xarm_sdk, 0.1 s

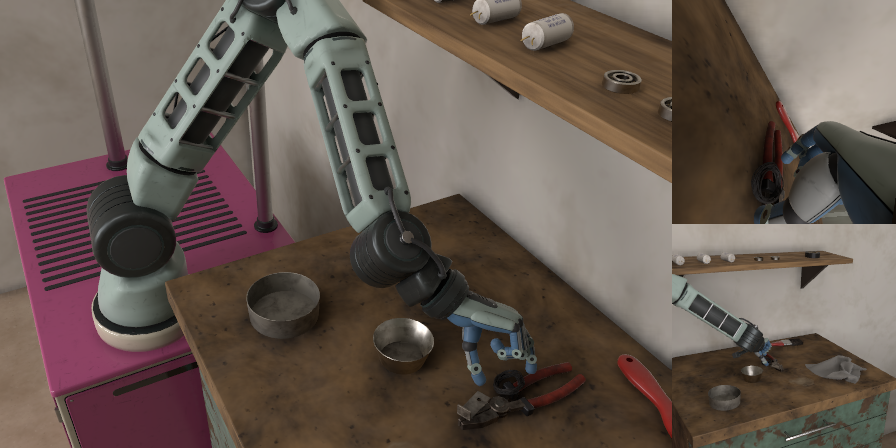R 800 276 29, 51 1 -86, 36 91 23, 34, tips 13 8 105, 13 71 106, 5 37 62, -8 34 55, -18 33 50. Camera 1228 -186 682, -72 37 -58, 46 89 0
arm.set_servo_cartesian([800.2, 276.2, 28.9, 165.1, 27.3, 151.5])
arm.set_gripper_position(354)
arm.move_thumb(12.6, 7.6, 104.7)
arm.move_index(12.6, 70.9, 105.5)
arm.move_middle(5.0, 36.7, 62.3)
arm.move_ring(-8.3, 33.9, 55.5)
arm.move_little(-17.9, 32.8, 50.3)

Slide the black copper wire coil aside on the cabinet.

arm.set_servo_cartesian([800.3, 276.7, 23.6, 165.1, 27.3, 151.5])
arm.set_gripper_position(355)
arm.move_thumb(12.2, 7.8, 104.8)
arm.move_index(12.5, 71.0, 105.5)
arm.move_middle(5.1, 36.7, 62.4)
arm.move_little(-17.7, 32.8, 50.4)
